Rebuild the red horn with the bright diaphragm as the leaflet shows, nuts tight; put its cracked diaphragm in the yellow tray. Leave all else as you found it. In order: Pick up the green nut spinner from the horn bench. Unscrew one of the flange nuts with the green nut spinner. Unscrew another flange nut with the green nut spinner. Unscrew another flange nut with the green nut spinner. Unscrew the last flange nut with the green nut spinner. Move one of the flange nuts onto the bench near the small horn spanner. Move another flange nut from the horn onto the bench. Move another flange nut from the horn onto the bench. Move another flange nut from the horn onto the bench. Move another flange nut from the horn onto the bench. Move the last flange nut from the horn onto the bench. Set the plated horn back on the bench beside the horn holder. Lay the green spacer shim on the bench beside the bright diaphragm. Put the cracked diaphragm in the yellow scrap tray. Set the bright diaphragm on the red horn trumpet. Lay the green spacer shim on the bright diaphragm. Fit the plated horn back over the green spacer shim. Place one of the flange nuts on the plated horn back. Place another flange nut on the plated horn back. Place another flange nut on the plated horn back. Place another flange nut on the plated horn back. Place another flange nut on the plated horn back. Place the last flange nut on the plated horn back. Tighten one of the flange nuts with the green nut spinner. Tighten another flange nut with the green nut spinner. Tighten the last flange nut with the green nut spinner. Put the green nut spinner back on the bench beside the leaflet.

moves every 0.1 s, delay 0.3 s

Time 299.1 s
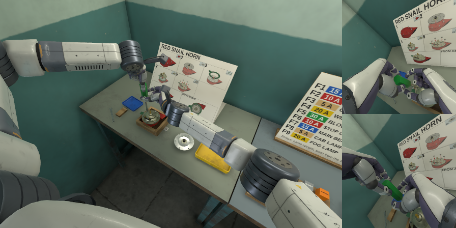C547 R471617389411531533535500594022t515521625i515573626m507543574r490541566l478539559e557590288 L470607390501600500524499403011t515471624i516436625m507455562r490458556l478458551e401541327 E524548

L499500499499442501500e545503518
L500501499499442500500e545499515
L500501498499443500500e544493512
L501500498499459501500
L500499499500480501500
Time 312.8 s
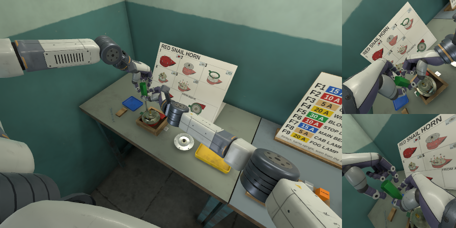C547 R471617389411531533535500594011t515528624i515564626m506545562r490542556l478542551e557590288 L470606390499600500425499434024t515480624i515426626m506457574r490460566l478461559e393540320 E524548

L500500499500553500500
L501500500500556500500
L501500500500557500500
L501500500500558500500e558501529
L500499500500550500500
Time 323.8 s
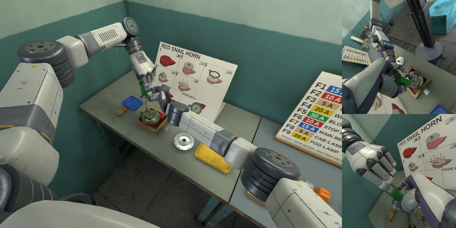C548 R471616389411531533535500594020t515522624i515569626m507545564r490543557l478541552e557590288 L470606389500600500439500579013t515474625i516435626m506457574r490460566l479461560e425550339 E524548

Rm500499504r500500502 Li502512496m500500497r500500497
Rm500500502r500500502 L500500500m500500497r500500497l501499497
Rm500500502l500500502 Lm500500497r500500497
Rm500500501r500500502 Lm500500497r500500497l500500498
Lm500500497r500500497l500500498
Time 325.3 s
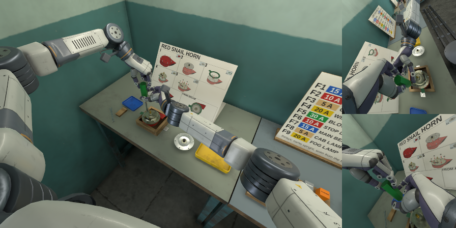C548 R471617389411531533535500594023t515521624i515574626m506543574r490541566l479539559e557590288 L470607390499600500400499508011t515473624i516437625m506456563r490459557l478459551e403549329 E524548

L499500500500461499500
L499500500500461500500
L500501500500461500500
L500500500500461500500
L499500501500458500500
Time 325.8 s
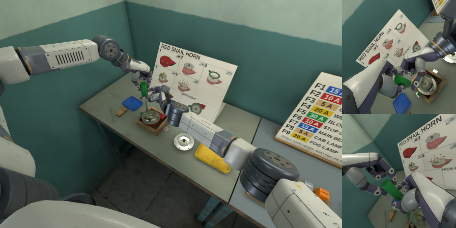C547 R471617389411531533535500594023t515521624i515574626m506543574r490541566l479539559e556590288 L470607390500600500423500436012t515473624i516437625m506455563r490457556l478458551e392546320 E524548

L499500501500453500500
R500500500 L499500501500447500500
L500500500500444501500e536496527
L500500500500442501500
L500500499500442501500e546496527
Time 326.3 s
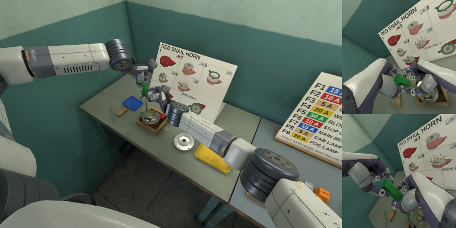C547 R471617389411531533535500594023t515521624i515574626m506543574r490541566l479539559e556590288 L470607390500600499485499401012t515473624i516437625m506455563r490457556l478458551e395545323 E524548

L500500499500442501500
L500500499500443501500
L501501498499443500500e546497517
L501501498499443500500e546484513
L501499499499449500500e543480510
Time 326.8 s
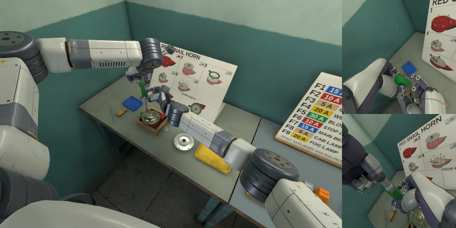C548 R471617389411531533535500594023t515521624i515574626m506543574r490541566l479539559e556590288 L469607390501600501576500435012t515473624i516437625m506455563r490457556l478458551e415544336 E524548

L501499499499470500500
L500500500500488500500t503487497r500500499
hold
hold
hold
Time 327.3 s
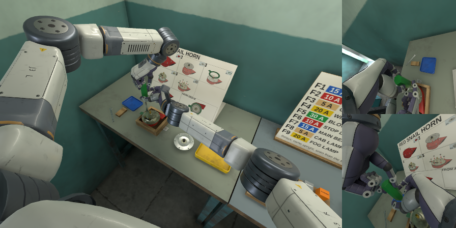C548 R471617389411531533535500594023t515521624i515574626m506543574r490541566l479539559e556590288 L470606389500600500599500515012t515473624i516437625m506455563r490457556l478458551e434539341 E524548

L501500500
Rt500505500i500493500 Lt501491498i501508498
Lt500498500i500502500
R500500500t500505500i500493499 Lt500502500i500498500
Rt500504500i500493499 Lt500504500i500497500
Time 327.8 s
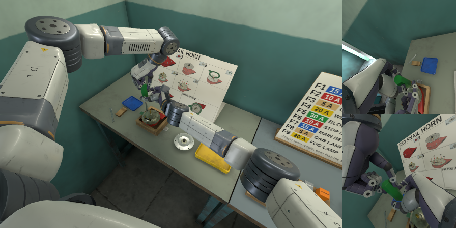C548 R471617389411531533535500594023t515521624i515574626m506543574r490541566l479539559e556590288 L470606389500600500599500517012t516473624i516437625m506455563r490457556l478458551e435539341 E524548

Rt500504500i500494500 Lt500506500i500493500m500500501r500501501l500500501
Rt500500499i499500500 Lt500506500i500491500m500501505r500502504l500502504
Rt500505499i500496499r500500499 Lt500504500i500494500m500501506l500501503
Rt501510497i502491497m500500497r500500497l500500498 Lt500501500m500500506r500501506l501502505
Rt501513497i502488496 Lm500500506l501500503
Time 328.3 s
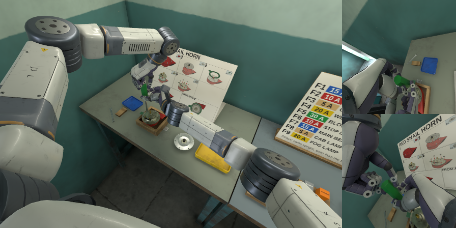C548 R471617389411531533535500594013t515526625i515565626m506543574r490541566l479539559e557590288 L470606389500600500599500517018t515477624i516433625m506455563r490457556l478458551e435539341 E524548

Rm500500497r500500497l501500497 Lm500500505r500501504l500500503
Rt501513497i502488497m500500497r500500497 Lr500501503l500500502
Rm500500497r500500497l501501498 Lm500500502r500500502
Rm500500497r500500497l500500498 L500500500500503500500r500500502l501500501
Ri501488496m500500497r500500497l500500498 L500500500500512500500l501500501
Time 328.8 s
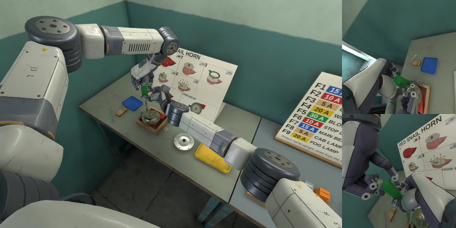C548 R471617389411531533535500594011t515528624i515563625m506544571r490541564l479539557e557590288 L470606389500600500599500517024t515480624i516427625m506456572r490459563l478460557e435539341 E524548

L500500501500524500500e488490496
Rm500500497r500501497l500501498 L500499501500539500500
L500499501500550500500
Rm500500497l500501498 L500500500500556500500
Rm500501498r499501498 L500500500500557500500e455496482
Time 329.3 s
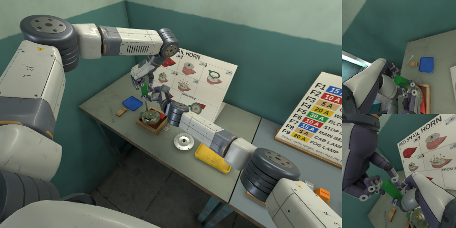C548 R471617389411531533535500594011t515528624i515564625m507544567r490540559l479540554e557590288 L470607389500600500600500500024t515480624i516427625m506456574r490460566l479460559e432538341 E524548

L500500500500557500500
L500500501500557500500e454501476
Rr500501499l500501499 L500500501500556500500
L501500500500555499500
L500500500500550499500e469509478
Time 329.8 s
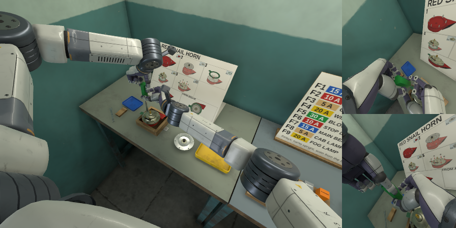C548 R471617389411531533535500594011t515528624i515564625m507545563r490542556l478541551e557590288 L470606390500600500557500418024t515480624i516427625m506456574r490460566l479460559e412535333 E524548

L500500501500545499500
L500500501500542499500
L500500501500538499500
L499500501500536500500
L500500501500536500500
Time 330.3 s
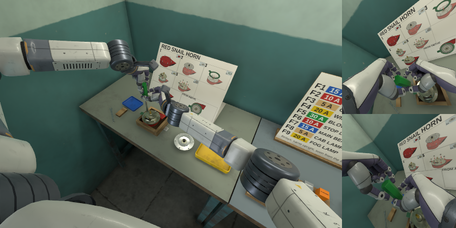C547 R471617389411531533535500594011t515528624i515564625m507545563r490543555l478542551e557590288 L470607390499600500468499405024t515480624i516427625m506456574r490460566l479460559e395538322 E524548

L500500501500536500500e503517505
L500500501500538499500e506524508
L499501500500542500500e512524512
L500500500500547500500
L501499499500552500500
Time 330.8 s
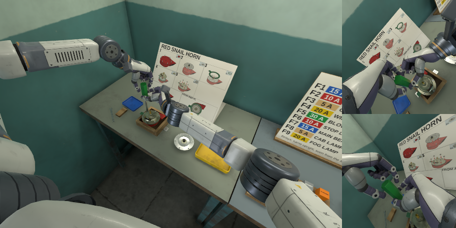C547 R471617389411531533535500594011t515528624i515564625m507545563r490543555l478542551e556590288 L470607390499600500417499444024t515480624i516427625m506456574r490460566l479460559e393543321 E524548

L502499500500556500500
L501500500500558500500
L500501500500558500500e557501528
L500500499499549500500
L500499499500528501500
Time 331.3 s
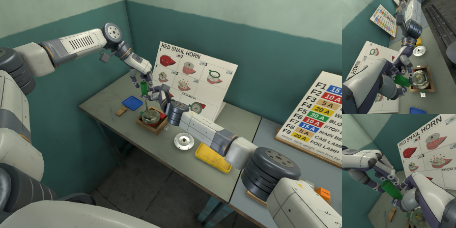C548 R471616389411531533535500594011t515528624i515564625m507545563r490543555l478542551e557590288 L470606390500600500403500526024t515480624i516427625m506456574r490460566l479460559e406550331 E524548

L499500500500510502500e512496503
hold
hold
hold
L501500500
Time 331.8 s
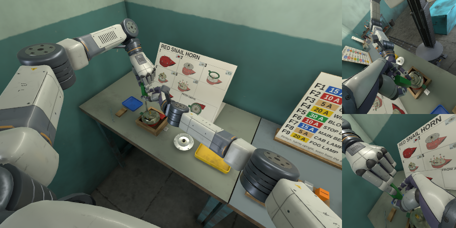C548 R471617389411531533535500594011t515528624i515564625m507545563r490543555l478542551e556590287 L470607389501600500439501579024t515480624i516427625m506456574r490460566l479460559e424552339 E524548

Rt500508498i501492498 Lt500495500i500505500
Rt500501500i500499500 L500500500
Rt500498500i500502500 Lt500495500i500505500
Rt500496500i500504500 Lt500496500i500505500
Rt500493500i500507500m500500502r500499502l500499501 Lt500496500i500505500
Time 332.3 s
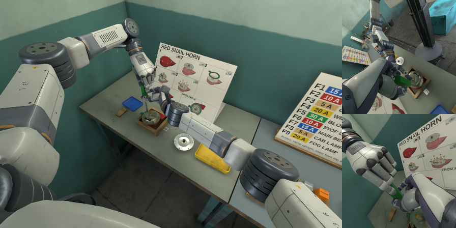C548 R471617389411531533535500594011t515528624i515564625m507545563r490543555l478542551e556590287 L470607389500600500439500580022t515479624i516428626m506456574r490460566l479460559e425551340 E524548

R500500500i500507500m500499506r500497503l501497503 Lt500496500i500505500
Rt500497500m500500506r500498506l500499504 Lt500499500i500502500
Rm500500506r500499504l500499503 Lt500495498i500506498m500500499r500500499
Rm500500505r500500503l501500505 Lt500490497i501511496m500500497r500500497l500500498
Rm500499504r500501504l501499504 Lt501487496i502513496
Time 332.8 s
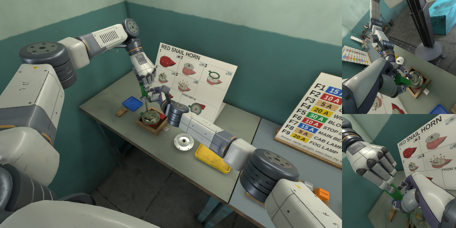C548 R471617389411531533535500594021t515521624i515571625m507544565r490541557l478540552e556590287 L470607389500600500439500580013t516473625i516434626m506456574r490460566l479460559e425551340 E524548

Rm500499503r500500504l501500504 Lt501487497i502511497m500500497r500500497l501500497
Rl500500502 Lm500500497r500500497
Rr500500502 Lm500500497r500500497l501499498
Li501512497m500500497r500500497l500500498
L500500500500496500500
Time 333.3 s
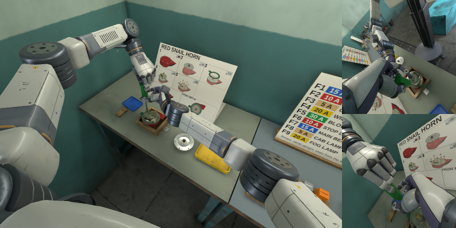C548 R471617389411531533535500594023t515520624i515573625m507543573r490540564l479539558e556590287 L470607389500600500439500579011t515472624i516436625m506456571r490460563l479460557e425551339 E524548

L500500500500487500500m500500497r500499497l500500498
L500500500500475500500
L499500501501460500500i502512496m500500497r500499498l500499498e457497482
L499500501501449500500
L499500500500444499500m500499498r500499498
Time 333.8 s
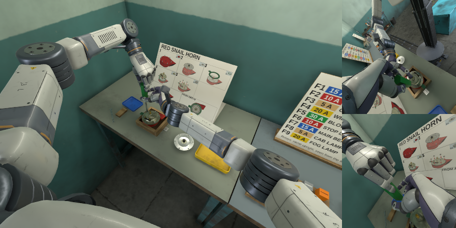C548 R471617389411531533535500594023t515520624i515573625m507543574r490540566l479539559e556590287 L470607389500600500436500577011t515472624i515436625m507456567r490460560l479460554e423551339 E524548

L500500500500444499500e453495470
Re500500499 L500500500501449499500m500499499r500499499l500499499e465488474
L500500500501454499500
L500500500501457499500r499498499
L500500500500460500500
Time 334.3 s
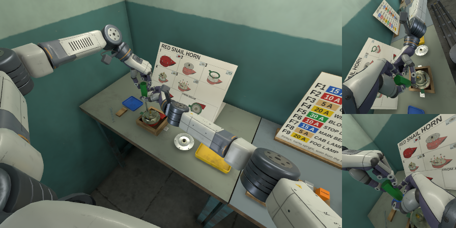C548 R471617389411531533535500594023t515520624i515573625m507543574r490540566l479539559e557590288 L470607390499600499400499499011t515472624i516436625m507455563r490459556l478459552e401549327 E524548

L500500500500461500500
L501500500500462500500e500490499
L500500500500461500500
L500500501500460500500
L500500501500455500500e515496513
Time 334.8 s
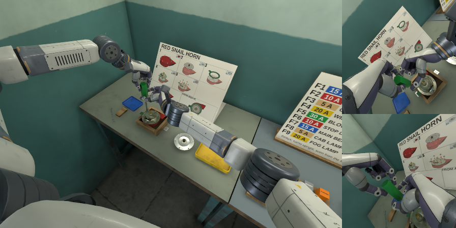C547 R471617389411531533535500594023t515520624i515573625m507543574r490540566l479539559e557590288 L470607390499600500428499431012t515472624i516436625m507455563r490457556l478458551e392545320 E524548

L500500501500449500500
L500500501501445500500e532491524
L500500500501443500500
L500500500500443501500
L500500500499443501500e547498525
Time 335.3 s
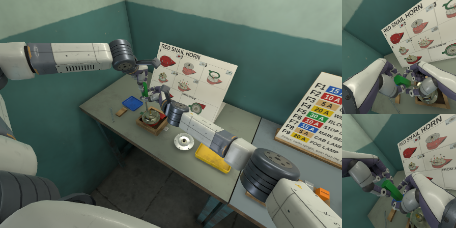C547 R471617389411531533535500594023t515520624i515573625m507543574r490540566l479539559e557590288 L470606390500600499495499400012t515472624i516436625m507455563r490457556l478458551e397542324 E524548

L500500500499442500500
L500500499500443500500e545503518
L501500498499443501500e545502515
L501500499499444501500e544493511
L501500499499459500500
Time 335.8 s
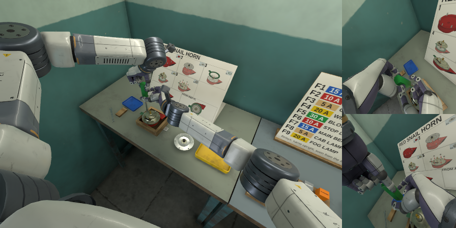C548 R471617389411531533535500594023t515520624i515573625m507543574r490540566l479539559e556590287 L470607390501600500582500443012t515472624i516436625m507455563r490457556l478458551e418540337 E524548

L500499500500481500500
hold
L499500500500500500500
hold
L501500500
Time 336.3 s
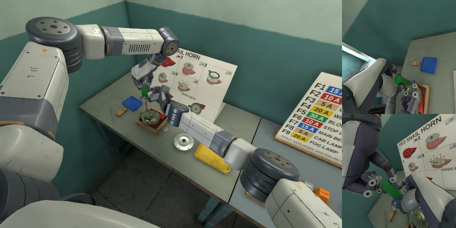C548 R471617389411531533535500594023t515520624i515573625m507543574r490540566l479539559e556590287 L470607389500600500599500516012t515472624i515436625m507455563r490457556l478458551e434539341 E524548

hold
Rt500502500i500498500 Lt502489497i501510497
Rt500505500i500495500 Lt501495499i501505499
Lt500501500i500499500
Rt500504500i500495500 Lt499503500i500498500
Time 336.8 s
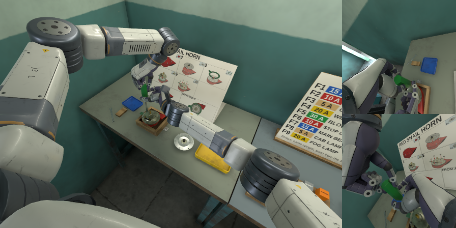C548 R471617389411531533535500594023t515520624i515573625m507543574r490540566l479539559e556590287 L470607389500600500599500516012t515472624i515436625m507455563r490457556l478458551e435540341 E524548

Rt500504500i500495500 Lt500504500i500496500
Rt500504500i500495500 Lt500507500i500492500m500501504r500501502l500501501
Rt500504500i500495500 Lm500502507r500502506l501502505
Rt500501499i500497499 Lt500503500m500502508r500501504l500501504
Rt501506498i501493498m500500499r500500499l500500499 Lm500500506r501503504l501502504
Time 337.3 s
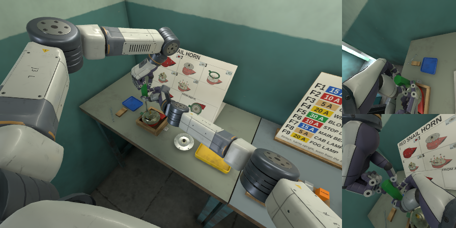C548 R471617389411531533535500594014t515526624i515567625m507543574r490540566l479539559e556590288 L470607389500600500599500516016t515475624i515433625m507455563r490457556l478458551e435540342 E524548

Rt501511497i502489497m500500497r500500497l501500497 Lm500500504r501502504l501502503
Rt501513497i502488497 Ll501501503
Rt501513497m500500497r500500497 Lm500500502r500500502
Rm500500497r500500497l500500498 Lr499500502l500500501
Rm500500497l500500498 L500500500500507500500l500500502e498495499
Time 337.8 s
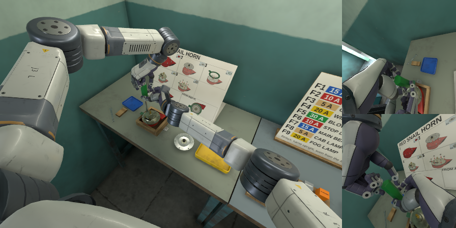C548 R471617389411531533535500594011t515527624i515564625m507543573r490540565l479539558e556590288 L470607389500600500599500516024t515480624i515426625m507457572r490460562l479461556e435540342 E524548

Rm500500497r500500497l500501498 L500500500500517500500
L500500500500531500500r500499501
Rm500500497r500501497l500501498 L500500500500545500500e471489491
L499500500500554500500
Rm500500497r500501498l500501498 L500499500500557500500
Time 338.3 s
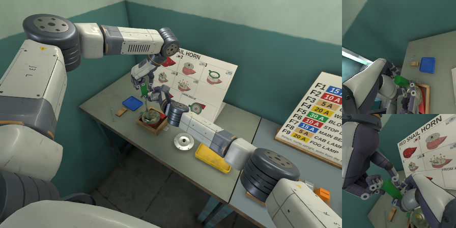C548 R471617389411531533535500594010t515528624i516564625m507543568r490540560l479540555e556590288 L470606389500600500600500505024t515480624i515426625m507457574r490461565l478461560e433538341 E524548

L500500500500557500500e456496481
L500500501500556500500
Rm500501499r499501499l500501499 L501500500500556499500
L500500500500556499500e457510474
L500499500500553499500
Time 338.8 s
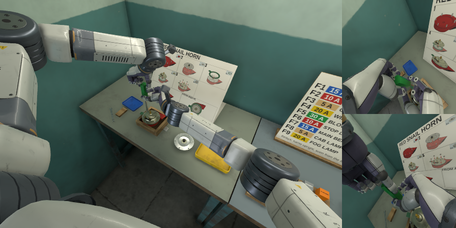C547 R471617389411531533535500594010t515528624i516564625m507543564r490541557l478541552e557590288 L470607390500600500565500424024t515480624i515426625m507457574r490460566l478461560e415534334 E524548

L500499501500548499500
L500500501500544499500
L500500501500539500500e490501491
L500500501500536500500
L500499501500535500500
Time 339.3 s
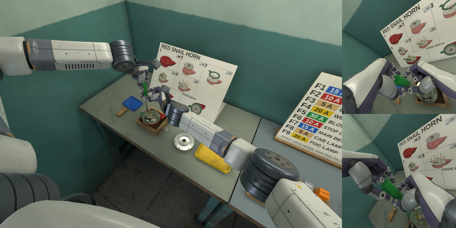C547 R471617389411531533535500594011t515528624i516564625m507544563r490542556l478542551e557590288 L471607390500600500475499403024t515480624i515426625m507457574r490460566l478461560e396538322 E524548

L499500501500536499500e500518503
L500500501500538499500e503524506
L499501500500539500500e508526510
L500500499500545500500
L501500499500551500500
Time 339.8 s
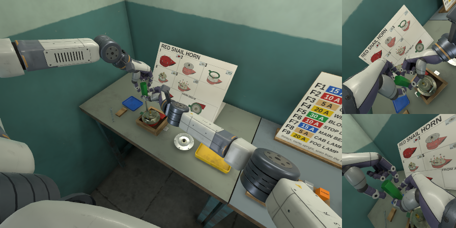C548 R471617389411531533535500594011t515528624i516564625m507544563r490542556l478542551e556590288 L470606390499600500421500439024t515480624i515426625m507457574r490460566l478461560e393541321 E524548

L501500500500554500500
L501501500500557500500
L500500500500558500500
L500499500500556500500e557497526
L500499500500539501500
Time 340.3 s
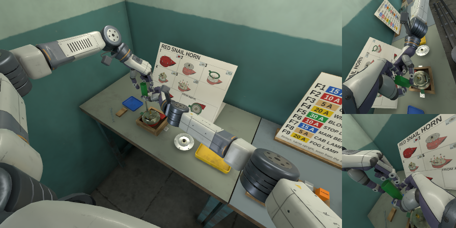C548 R471617389411531533535500594011t515528624i516564625m507544563r490542556l478542551e556590288 L470607390500600500401500516024t515480624i515426625m507457574r490460566l478461560e404551329 E524548

L500499500500517501500
hold
L498500500
hold
L501500501500500501500
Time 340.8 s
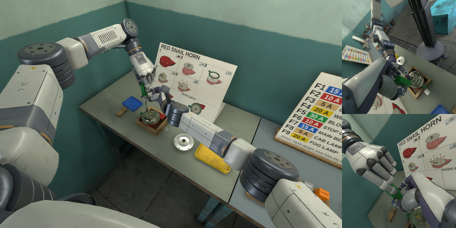C548 R471617389411531533535500594011t515528624i516564625m507544563r490542556l478542551e556590287 L470607389501600500439501579024t515480624i515426625m507457574r490460566l478461560e424551339 E524548

Rt502511498i501490497m500501500r500501499 L501500500t500497500i500503500
Rt501504499i501496499 Lt500495500i500505500
Rt500499500i500501500m500499500r500499500
Rt500497500i500503500m500499500r500499501 Lt500496500i500505500
Rt500495500i500504500 Lt500496500i500505500
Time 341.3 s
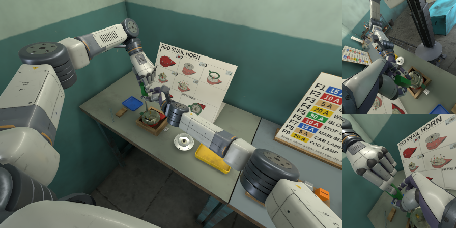C548 R471617389411531533535500594011t515528624i515564625m507545563r490542556l478542551e556590287 L470607389500600500439500579023t515479624i515427625m507457574r490460566l478461560e425551339 E524548

Rt500493500i500508500m500500504r500499502l501498502 Li500505500
Rt500496500i500506500m500500506r500499506l500499502 Lt500496500i500505500
Rm499500506r500499504l500499504 Lt500499499i500502499
Rm499500506r500500503l500499503 L500500500t501494498i501506498m500500498r500500499l501499498
Rm500500505r500500502l501497504 Lt501489497i502511497m500500497r500500497l501500497
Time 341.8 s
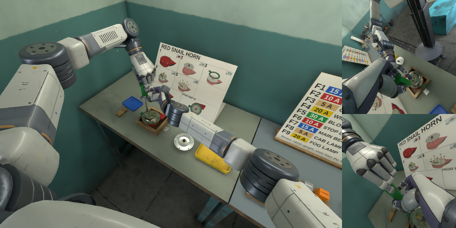C548 R471617389411531533535500594019t515523624i516570626m507544564r490541557l478542551e556590287 L470607389500600500439500579013t515473624i515434626m507457574r490460566l478461560e425551339 E524548

Rm500500504l501498503 Lt501487497i502512497m500500497l501500497
Rr500500502l501500504 Li501511497m500500497r500500497l501500497
Rr500500502l500500502 Lm500500497r500500497
Rr500500502 Li501511497m500500497l500500498
Rr500500502l500500501 L500500500500499500500m500500497r500500497l500500498
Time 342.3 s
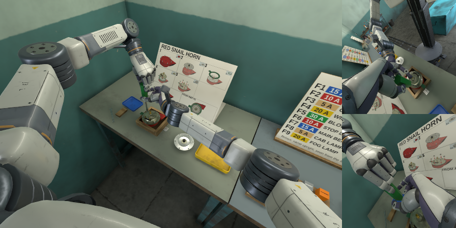C548 R471617389411531533535500594022t515521624i515573626m506544573r490540563l479538557e556590287 L470607389500600500439500579011t515472624i516436625m507457572r490460564l479461557e425551339 E524548

R504500499 L500500500500492500500
R508500497 L500500500500482500500m500500497r500499497l500499498
R515500494 L500500500500468500500e466497487
R519500492 L500500501501455500500m500500497r500499498l500499498
R523500491 L499500501501447500500
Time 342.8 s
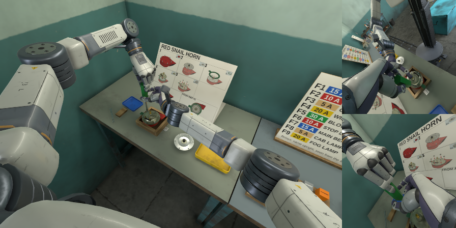C548 R471617389411531533535500594022t515521624i516573626m506544574r490540566l479539560e557590287 L470607389500600500436500577011t515472624i515436625m507456567r490460560l479461554e424551339 E524548

R523499491 L500500500500445500500e452495472
R518500493 L500500500500448499500m500499499r499499499l500499499
R513501495 L500500501501451499500
R508501497 L500500501501455499500
R504500499 L500500500501459499500r500498499e485490486
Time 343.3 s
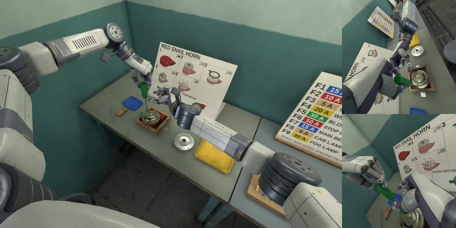C548 R481617385411531533535500594022t515521624i516573626m506544574r490540566l479539560e569592285 L470607390499600500401499511011t515472624i515436625m507456564r490459557l478459552e403549329 E524548

L500500500500461499500
L500500500500461500500
L500500500500462500500
L499500501500462500500
L499500501500459500500
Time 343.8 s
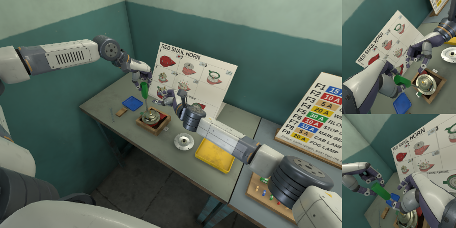C547 R485617384411531533535500594022t515521624i516573626m506544574r490540566l479539560e573592284 L470606390500600500422500437011t515472624i515436625m507455563r490457556l478458551e392545320 E524548

L500500501500454500500
L500500500500450500500
L500500500500447500500
L499500500500446501500e538495526
L499500500500445501500
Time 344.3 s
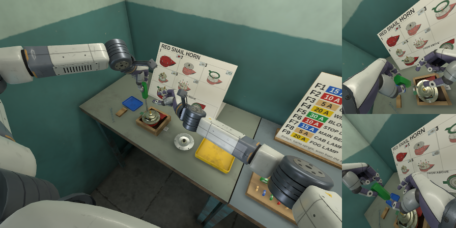C547 R485617384411531533535500594022t515521624i516573626m506544574r490540566l479539560e573592284 L470607390500600500482500402011t515472624i515436625m507455563r490457556l478458551e395544323 E524548

L500500500500445501500
L501500499499445500500e544503521
L500500498499455500500
L500500498499474501500
hold
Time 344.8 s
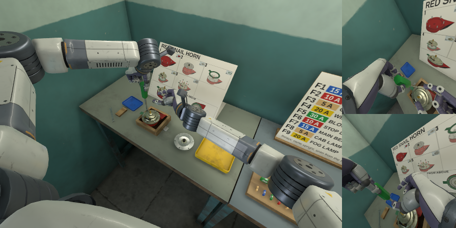C548 R485617384411531533535500594022t515521624i516573626m506544574r490540566l479539560e573592284 L469606390501600501570500428011t515472624i515436625m507455563r490457556l478458551e413544335 E524548

hold
hold
hold
hold
L500500500500505500500
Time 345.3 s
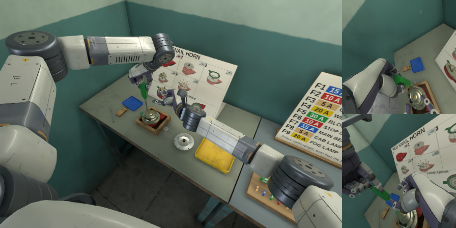C548 R485617384411531533535500594022t515521624i516573626m506544574r490540566l479539560e573592284 L470606389500600500593500463011t515472624i515436625m507455563r490457556l478458551e423545339 E524548

L500500500500510500500
L499500500500510500500
L500499500500508500500
hold
L500498501500502500500
